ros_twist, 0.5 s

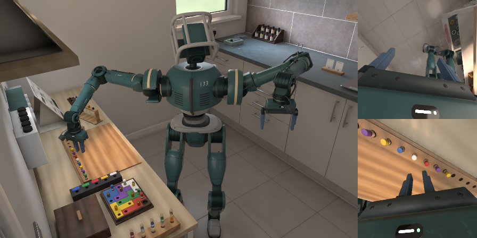R 225 -614 85, 0 0 -100, -18 -98 0, 26. L 345 380 355, 0 0 -100, 0 -100 0, 110. Base. Camera 1408 141 1013, -85 -14 -51, -14 99 -4

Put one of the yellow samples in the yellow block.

right_twist: {linear: {x: -0.086, y: -0.143, z: 0.000}, angular: {x: 0.00, y: 0.00, z: 0.00}}
right_gripper: {position: 0.025}
left_twist: {linear: {x: 0.000, y: 0.000, z: 0.000}, angular: {x: 0.00, y: 0.00, z: 0.00}}
left_gripper: {position: 0.110}
cmd_vel: {linear: {x: 0.000, y: 0.000}, angular: {z: 0.000}}
